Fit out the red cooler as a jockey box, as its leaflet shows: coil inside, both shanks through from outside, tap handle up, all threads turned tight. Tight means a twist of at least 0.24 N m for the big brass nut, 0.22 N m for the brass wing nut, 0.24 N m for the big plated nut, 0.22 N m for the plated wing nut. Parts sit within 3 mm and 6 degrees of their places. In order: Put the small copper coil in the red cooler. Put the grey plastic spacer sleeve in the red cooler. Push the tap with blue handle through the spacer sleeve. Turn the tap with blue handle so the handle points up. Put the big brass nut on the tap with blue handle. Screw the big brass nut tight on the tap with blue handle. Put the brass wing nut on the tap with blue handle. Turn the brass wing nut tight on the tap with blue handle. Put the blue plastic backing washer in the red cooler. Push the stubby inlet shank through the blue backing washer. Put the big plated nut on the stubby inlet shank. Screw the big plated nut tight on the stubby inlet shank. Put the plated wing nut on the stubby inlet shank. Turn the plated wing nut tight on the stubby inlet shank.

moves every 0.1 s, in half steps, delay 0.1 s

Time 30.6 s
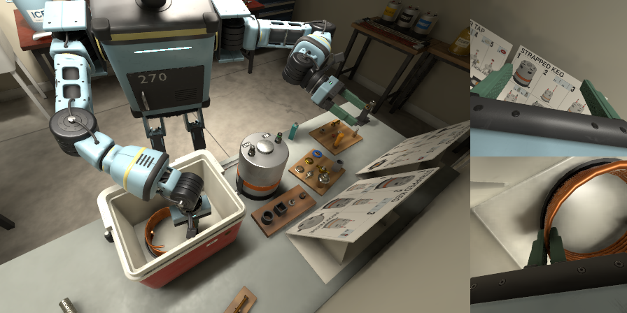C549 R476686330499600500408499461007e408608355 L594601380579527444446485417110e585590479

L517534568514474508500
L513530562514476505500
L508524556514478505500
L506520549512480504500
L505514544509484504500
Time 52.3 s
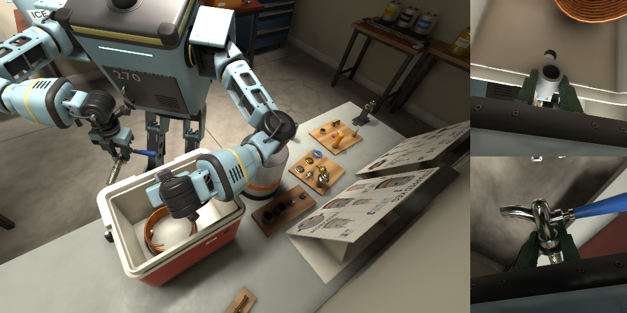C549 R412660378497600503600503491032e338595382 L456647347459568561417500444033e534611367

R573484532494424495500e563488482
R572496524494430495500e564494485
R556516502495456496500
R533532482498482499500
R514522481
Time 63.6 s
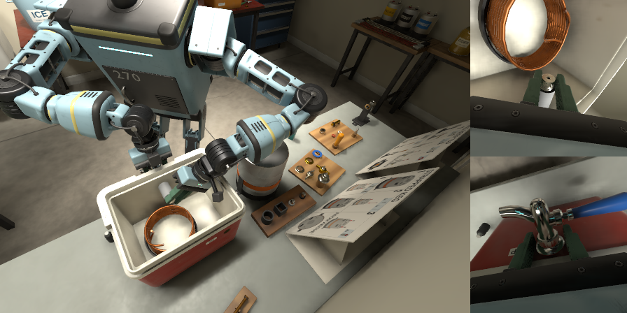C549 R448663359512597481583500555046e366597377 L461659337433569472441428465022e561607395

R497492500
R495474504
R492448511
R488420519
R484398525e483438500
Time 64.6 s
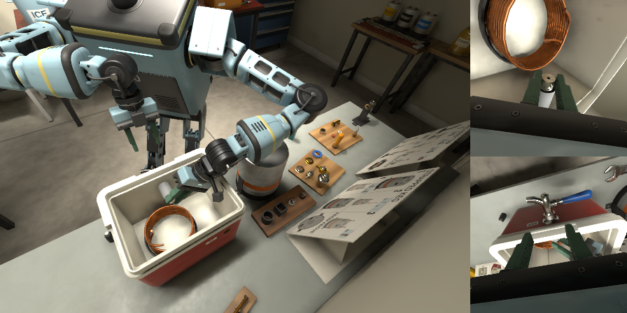C549 R442629368513597481583500555052e359578377 L461659338433569472441428464022e561607395

L500504500530498457500e457504438
L502504501538496446500
L503504500540496440500
L503504502545496434500
L506504502549494424500
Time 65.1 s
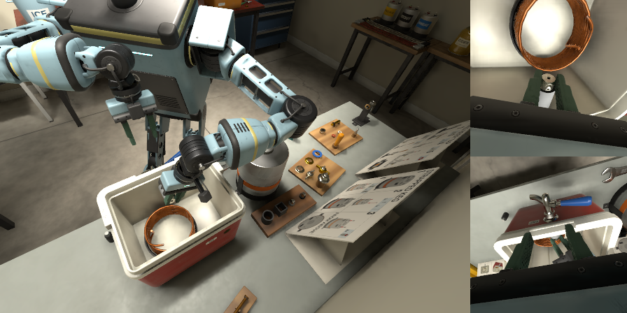C549 R442626368512597481583500555052e359576378 L461659338466594493420468449022e548608378

L508502503553494420500
L506500505551496421500e354474421
L505498504549496424500e355456437
L506496502541498436500e370452457
L506496502530498450500e389450475
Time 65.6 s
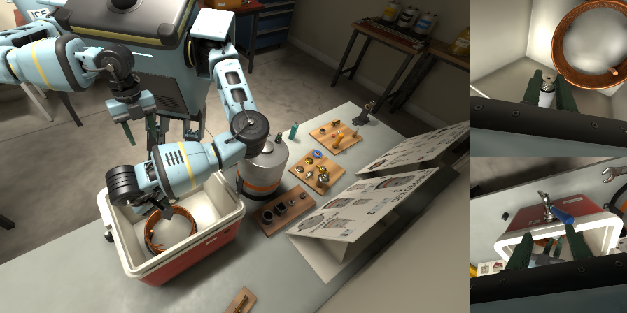C549 R442626368512598481583500555052e359576378 L462659339533586539429550450022e511603355

L504496501517498470500e430460487
hold
L504498498
L504498498502502501500
L503500500
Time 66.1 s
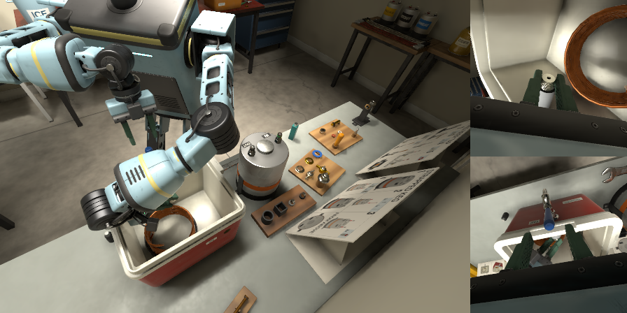C549 R442626368512597481583500555052e359576378 L463659339551569551445572458022e495596352

hold
R500500500 L500500500502502501522
R500472500
R500436500
R502440501 L495494494
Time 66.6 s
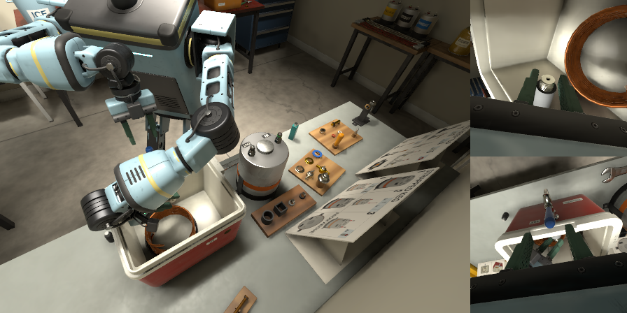C549 R442626368512598482583500555052e359575378 L463659339551569552445572458032e495596352

R502474501 L487482488e477480498
R500496500 L483460482e474456498
L485438484e478438499
L502422501e503426502
L520410520e534418508
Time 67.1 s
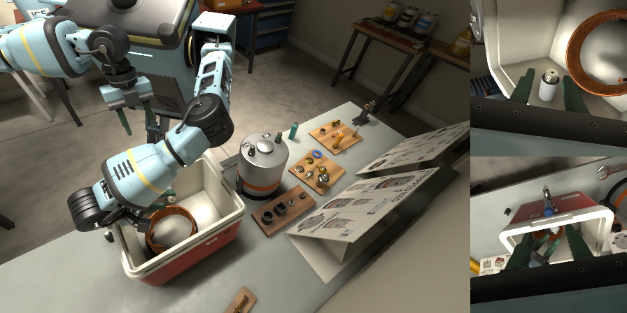C549 R442616368512597481583500555052e359571378 L460651336551569552444572459044e490588351

L533406532e549414514
L535408536e547416520
L535404534500498500500e542412527
L535406534e537414530
Re500500500 L530420530e528426533
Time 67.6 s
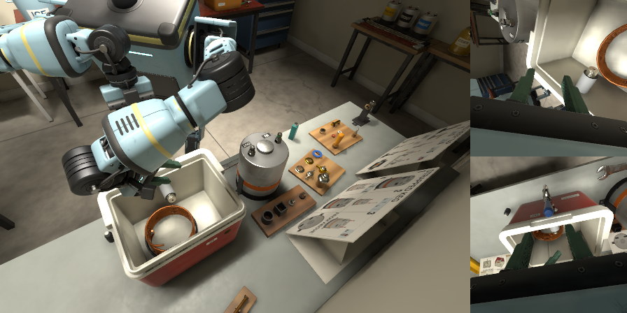C549 R442616368512597481583500555052e359571379 L468625343551569551444572458044e501564356

L522438524e517442528
L512468514e508470516
L505484504e504486508
Le500500500
hold
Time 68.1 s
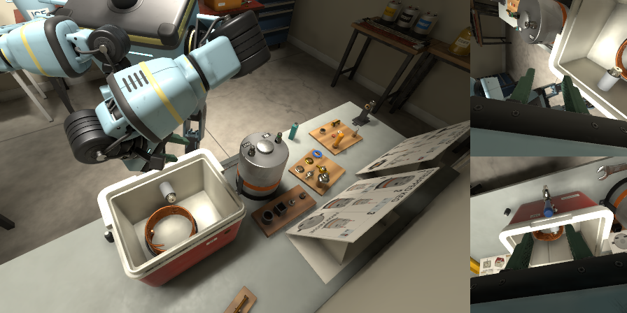C549 R442616368512597481583500555052e359571379 L473612348551569551444572459044e506552362

hold
B500501501
B498503504
B496507507
B494510511
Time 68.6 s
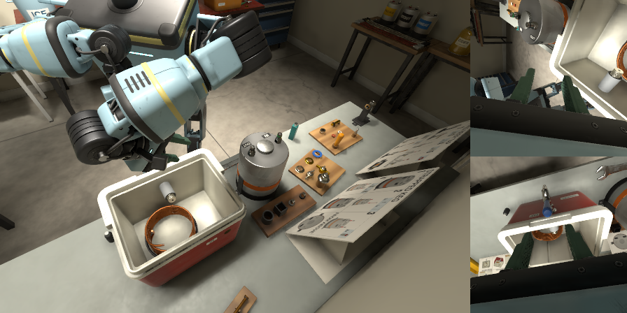C549 R443616369513597482583500556052e360571378 L474612349551569552445572458044e507552362

B493513514
B491516518
B490519521
B488522524
B486524526
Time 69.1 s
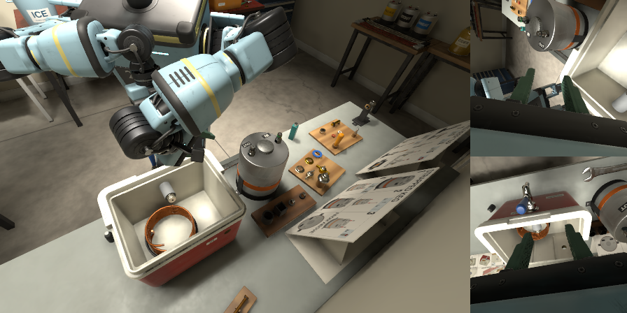C549 R458616373514597482579500561052e373571377 L490612355548569555448572455044e520552369

B485527529
B484529532
B482531534
B481533536
B480534538
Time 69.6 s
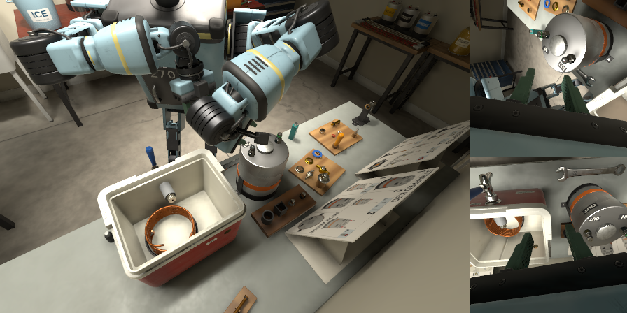C549 R485616382516597484572500570052e399571377 L519612369541569560453572449044e546552386

B480535539
B479537540
B478538541
B477538542
B477538543
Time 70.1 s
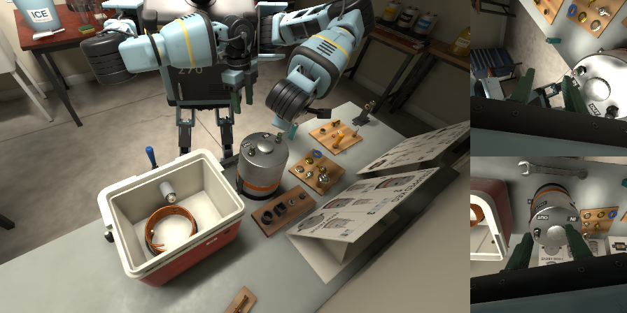C549 R514616398518597486561500579052e433571381 L550612388532569565461572443044e577552412

B477538543
B478538542
B478538542
B478538542
B479537540
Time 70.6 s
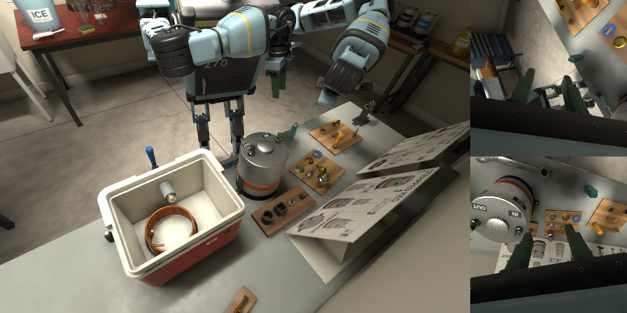C549 R548616423520598490547500588052e467571391 L585612421520569570471572437044e605552445

B480535539
R498500499 B480533537
B481532536
B483531533
B484528531
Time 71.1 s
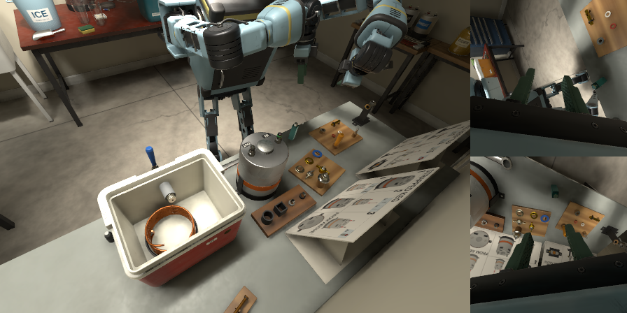C549 R570616446521597492535500594052e497571405 L607612448511569572480572434044e625552478

B485526529
B487524526
B488521523
B490518520
B492515517
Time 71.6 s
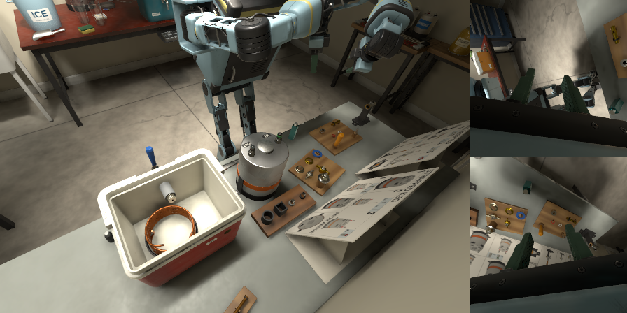C549 R587616467522597495524500597052e517571418 L623612474503569572487572432044e637552504

B493513513
B495510510
B497506507
hold
hold
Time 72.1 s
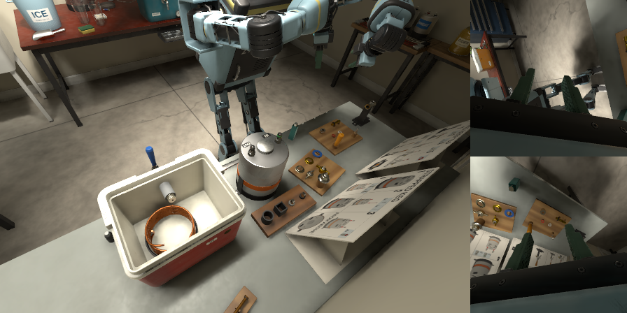C549 R592616476522597495520500598052e526571424 L628612483500569572490572431044e642552516

R501516478502514501508 L493500492496486492510
R504536458506530502500 L488502486492470484500
R507556438509546504500 L484504481489454474500
R508570419511560506500 L478506473484442468500e489478504
R508578409512566507500 L476506469484434465500e498484513
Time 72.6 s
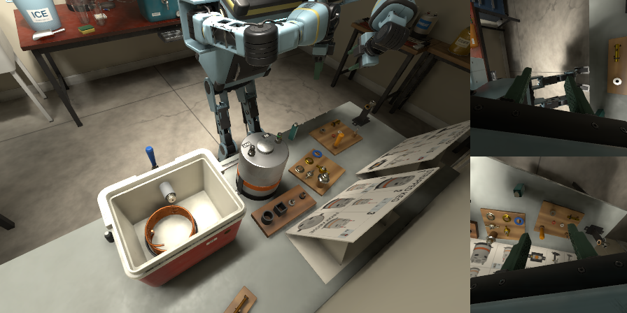C549 R593625465518598495545496589060e524576421 L625613480492574567519567428054e641550516

R508578409514566505500 L476504469485432466500e512504514
R509578412511566506500 L476506469487430468500e517510518
R509576412508566506500 L477506470489430472500e514508515
R509578412508566506500 L476506469491428476500e520518517
R508576409505566506500 L476502469492426477500e518516516
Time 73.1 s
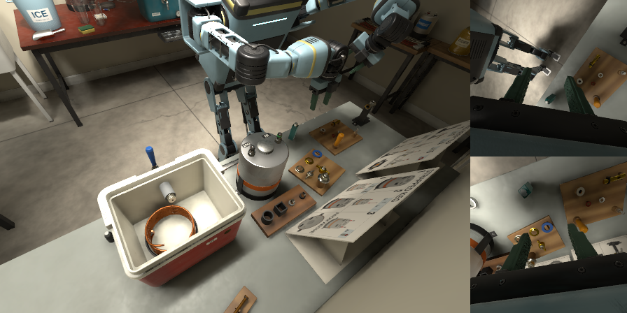C549 R595647441509600497589493545060e518589416 L618614472479586547576544453054e643550519

R510576410505566506500 L476504469494426481500e517514518
R509580414505566506500 L476504469496424485500e516516515
R508586426505558506500 L478504469500424490500e514512515
R508590439504546505500 L478502469500422493500
R505580464500526503500 L476502469502422497500e511506518
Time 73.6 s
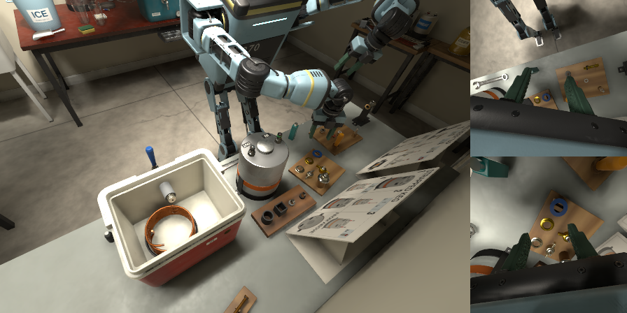C549 R596669418501600500599499488060e520600418 L612615463467591525594530515054e647554523

R502562487 L476500469504424501500e511508516
R502534501498500499500 L476502469506424505500
L477500468507424508500e510510513
R502500501 L477500468510424510500e512512517
R500502500500500500500 L477502470512424514500e512514514
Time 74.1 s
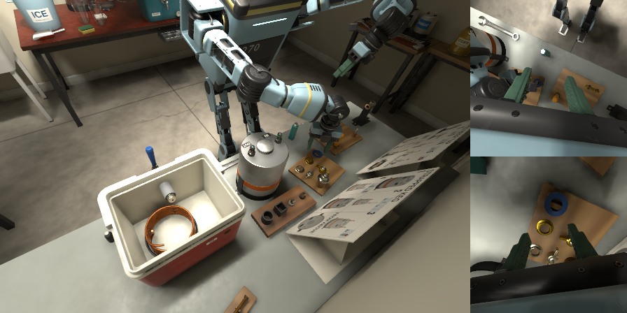C549 R597680415500600500598500480060e522608421 L605615454455589502560529575054e649555527

L476502469514426518500e512516511
L477498468514428521500e510514510
L478498469516430525500e512518511
L477498470517432530500
L477500470519432532500e510518507
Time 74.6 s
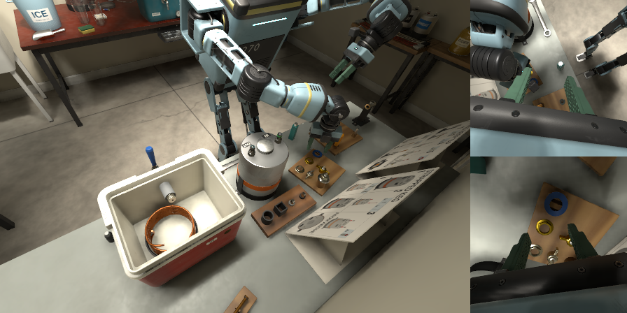C549 R597681415500600500598500480060e522608422 L599615446444581480493520598054e652559530

L480498470517434530500e507510510
L484500475514446525500
L489498482510462520500
R500498500 L494498491504480511500
hold
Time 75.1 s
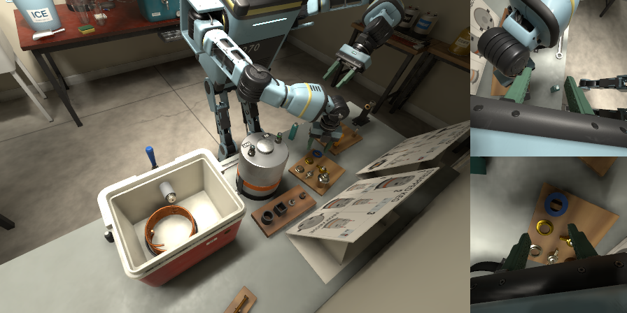C549 R597681415500600500598500480060e522608421 L594614440441571462446500584054e653561531

L500500500
L500500500500500500500
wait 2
R502500501
L500500503
hold
L500500500
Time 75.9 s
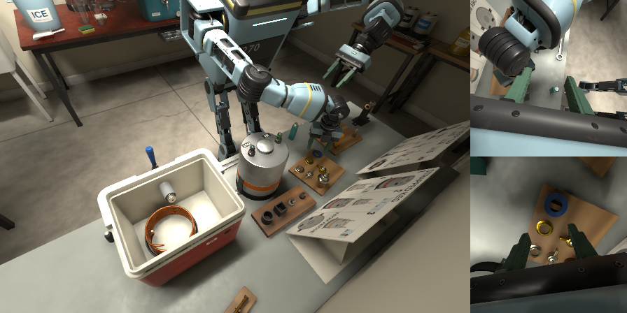C549 R597680415500600500598500480060e523608422 L594614440441571461445500583054e653561532

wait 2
R483500482
R467500468
R472500474
R489500492
R500500500
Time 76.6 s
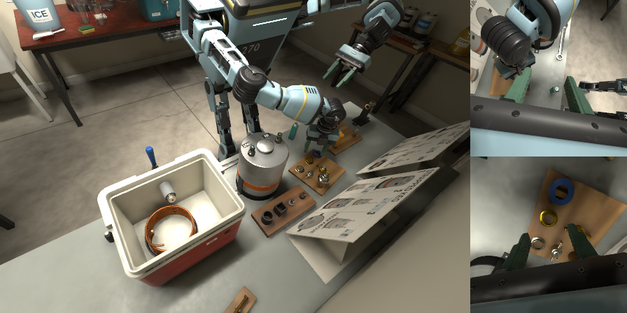C549 R592680411500600500598500480060e518608418 L594614440441571461445500583054e653561532

hold
hold
hold
R502524501500500500490
R505548504
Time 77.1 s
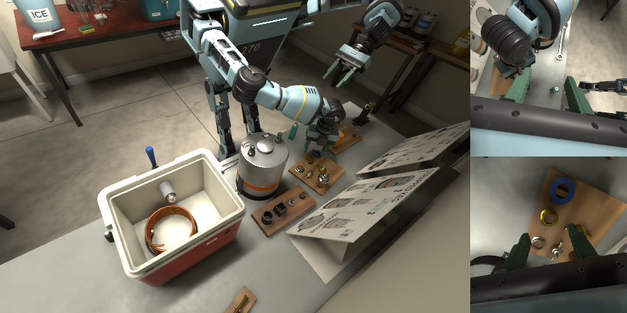C549 R592681411500600500598500480060e518608418 L594614440441571461445500583054e653561532

R505552504
R503538500
R500534500e506510509
R500532500
R501518498
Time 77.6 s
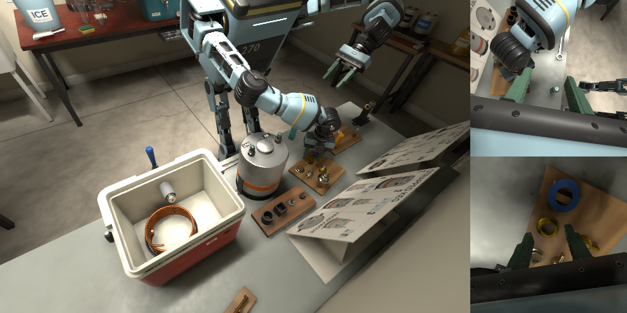C549 R593692411500600500598500480050e520614422 L594614440441571461445500583054e653561532

R500506500
hold
R500500500500500500460
R500500500500500500460
R500500500500500500460
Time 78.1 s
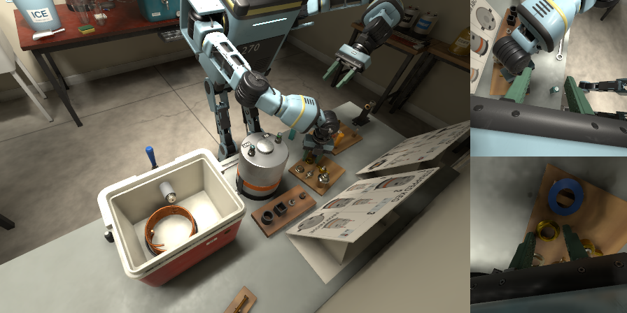C549 R593694411500600500598500480045e521615423 L594614440441571461445500583054e653561532

R500500500500500500468
hold
hold
R500486500
R497470500
R493448500500496497500
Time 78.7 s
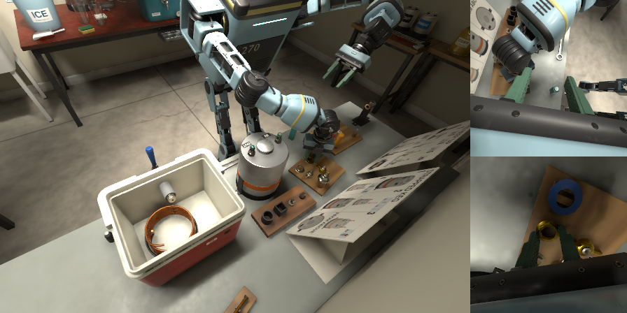C549 R593693411500600500598500481032e521614422 L594614440441571461445500583054e653561532

R483432502501490496500
R465416504503478490500
R448408506505466486500e410452443
R438400509505460484500e400448447
R436396512506456482500e400452457
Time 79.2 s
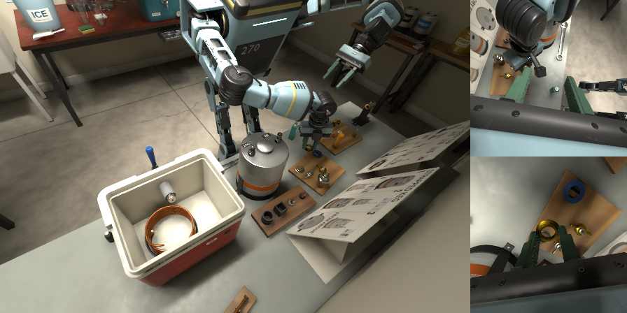C549 R584671412509600502600491500032e506604411 L594614440441571461445500583054e653561532

R434396511506456482500e400458467
R434394511506456482500e402462477 L498500499
R433390513506456482500e405464487 L470500480
R433392513506456482500e410466493 L434500455
R444412508505462484500e427474498 L412500441
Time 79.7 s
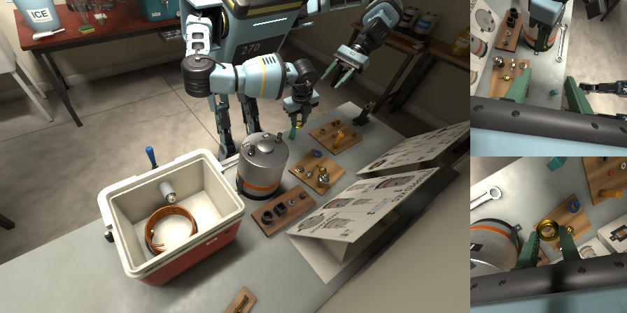C549 R567642416524596512589473537032e480593403 L590614437441571461445500584054e652560530

R458436506504472488500 L408502439
R478462503502484494500 L413500440
R493486502 L418500443
L443500462
L476500485
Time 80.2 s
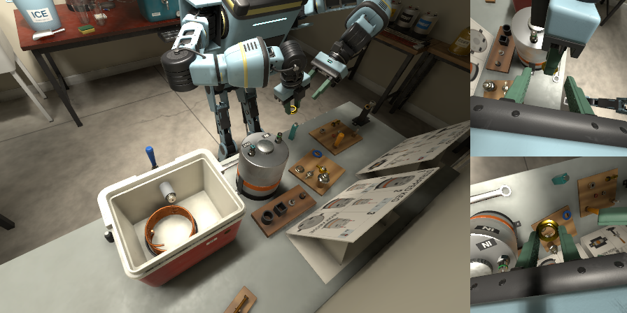C549 R559630417528594519579466552032e468589403 L566615421441571462445499584054e638556508

hold
hold
hold
hold
hold
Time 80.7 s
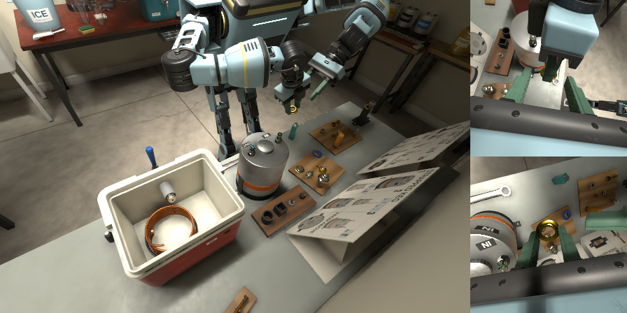C549 R559630417528594519579466552032e468589403 L565615420441571461445500583054e636556505

hold
hold
L496514499
L491530498499500502500
R500500497 L484544498e495516484
L479552494498500503500e490516480
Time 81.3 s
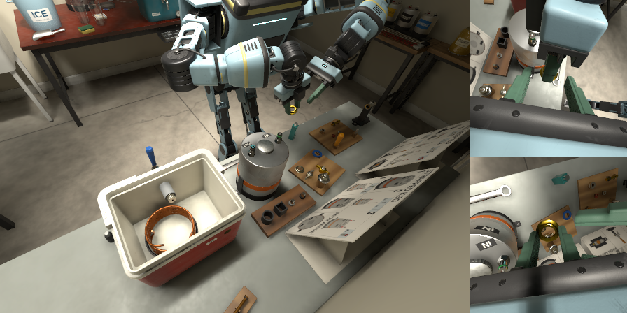C549 R559630417528594519579466552032e468589403 L564619420440570461445500583054e636558504

L477546490e485520474
L477534488
L481520488
L486518492
L494508495
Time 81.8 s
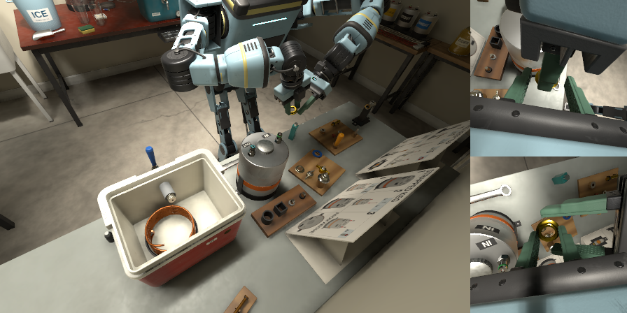C549 R559630416528594519579466552032e468589403 L558628418439569460445500584054e633562499

hold
hold
L500500500500500500460
L500500500500500500460
L500500500500500500460
R500500500 L497500500500500500463
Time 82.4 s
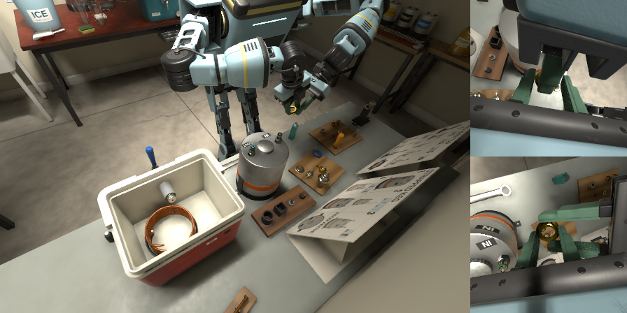C549 R559630416528594519579466552032e468589403 L558629417440569460445500583037e632562498

L498500499
hold
hold
hold
R502500501501500498516
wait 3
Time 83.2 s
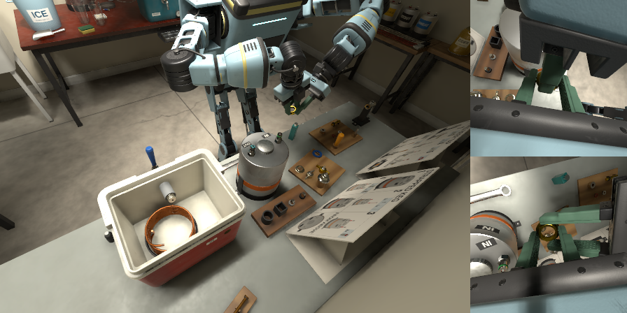C549 R559630416529594519579466552031e468589403 L558629417440569460445500583036e632562498

hold
hold
R497490498
R492474494
R484454491
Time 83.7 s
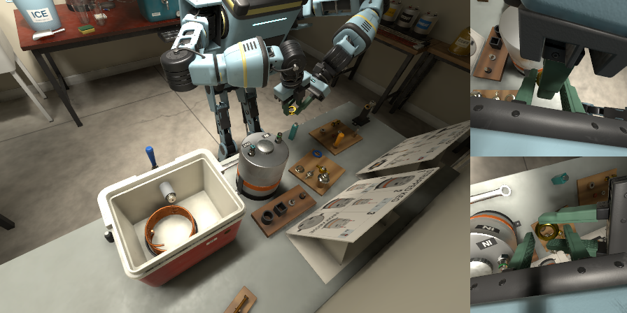C549 R559629416529594519578465551047e467589403 L557629417440569460445500583036e632562498

R480434487
R470422480 L500478500
R458418473e471462506 L500442500
R444420465e464462508 L500436500
R432420457e457470510 L499466502
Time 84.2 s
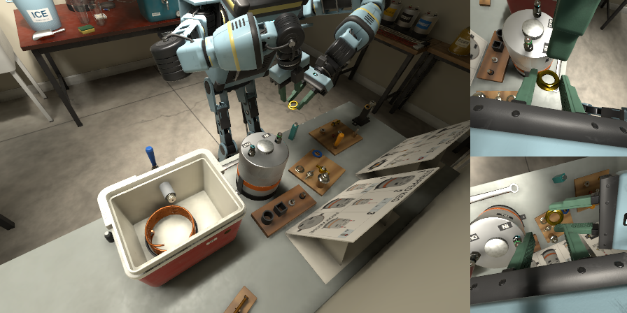C549 R551610411529594519579465551047e463581404 L557621417440569460445500583036e632560499

R435430457e462474511
R449446464e474484508
R468468479e486490505 L501500498
R486486492
hold
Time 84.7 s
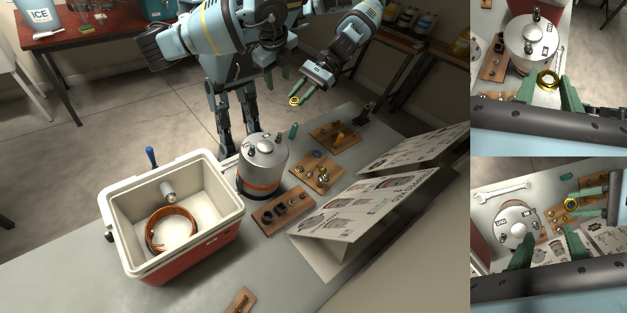C549 R537595402529594519578465551047e454576407 L557619417440569460445500583036e632557500

hold
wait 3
R502500501
hold
hold
hold
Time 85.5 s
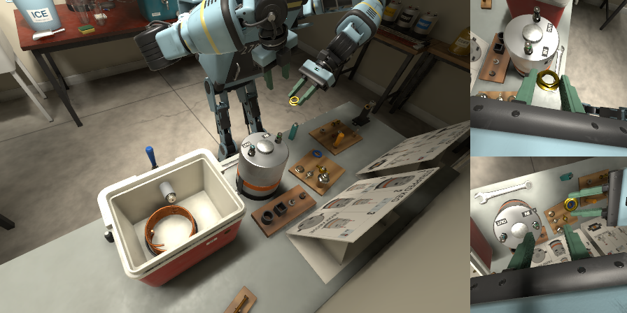C549 R537595402529594519579465551047e454575407 L557619417440569460445500583036e632557500

hold
B502497496
B504493491
B506489487
B507486483
B509482478
B511479473
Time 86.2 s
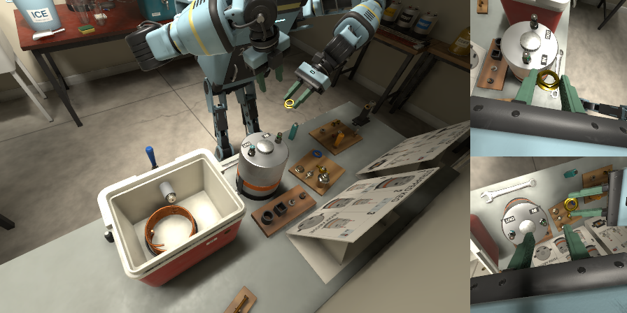C549 R530595397530594518580465548047e447575405 L551619412438569462448500585036e628557492

B512476470
B514473467
B515470464
B516468460
B517466458
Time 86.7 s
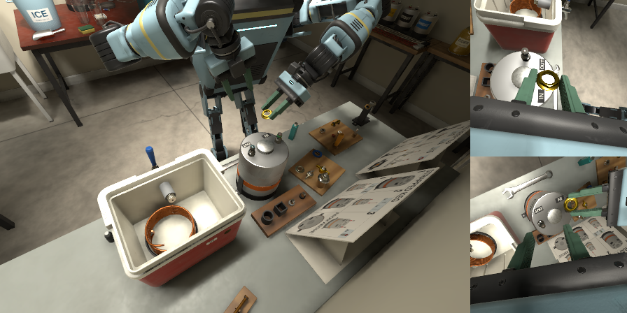C549 R507595384532594514586465539047e425575401 L529619396434569470458500591036e615557466

B518464456
B518462454
B519461453
B519461452
B519461452
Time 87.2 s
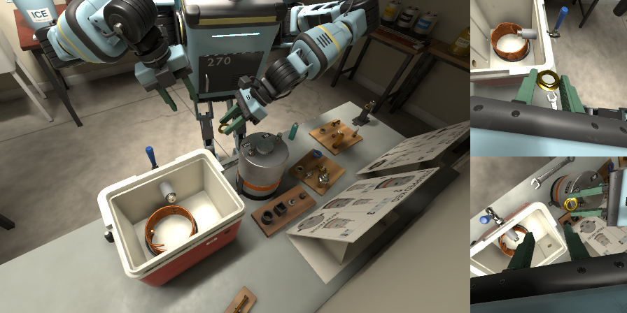C549 R470595370533594509591465524047e392575401 L494619377430569482474500597036e590557432

B519461451
B520460451
B519461452
B519462454
B518464456
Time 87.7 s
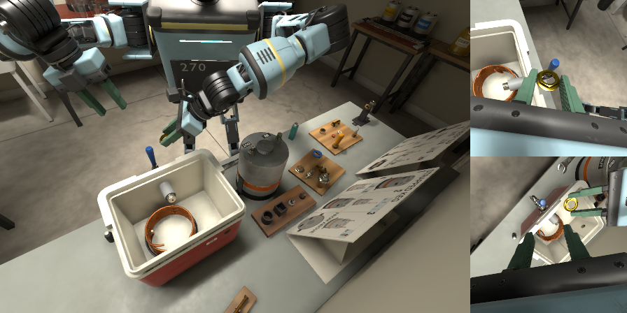C549 R428595361535594502594465507047e357575406 L453619365428569495492500600036e558557401

B517466458
B516468460
B515470463
B514472466
B513475469
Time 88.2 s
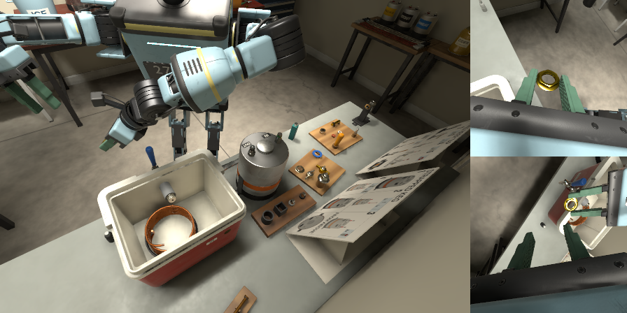C549 R392595360535594497593465492047e329575416 L417619360428569506508500600036e526557379

B511478473
B509482477
B508485482
B506489486
B504492490
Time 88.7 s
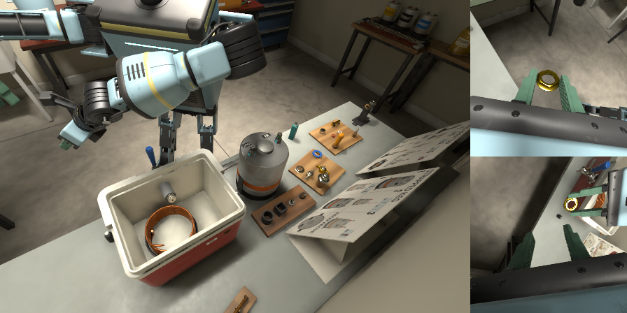C549 R369595363534594494592465483047e312575424 L394619360429569513518500598036e505557369

B502496495
hold
hold
R519510504502514497509 L514500495490514500500
R537524508506532492500 L524502491481528498500
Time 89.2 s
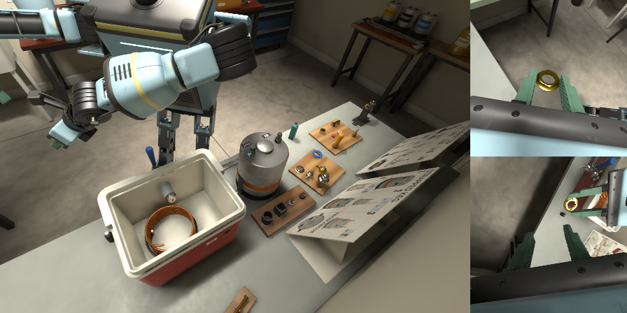C549 R365595364534594493592465481047e309575426 L390619360429569514520500598036e501557367

R557540510507550488500 L539506484470544497500
R570548513509564484500 L550506480460556497500
R578552516510570483500e495510506 L557506478457562498500e530526493
R580554517512572481500e500506500 L558504479457564498500e526520495
R579552514512572481500 L557504478458566499500e524524495
